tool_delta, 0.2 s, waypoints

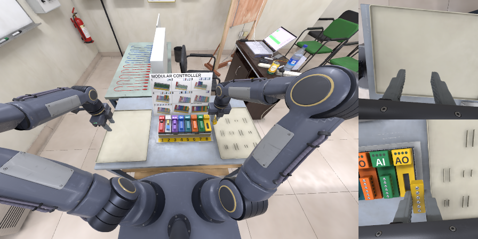R 208 572 412, 1 100 0, 100 -1 3, 19. L -374 549 353, 0 100 0, -3 0 100, 42. Base. Head -2 54. Camera 729, 0 81 58, 100 0 0

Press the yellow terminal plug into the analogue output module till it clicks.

R501476524501500500481 L500500500 B500500500
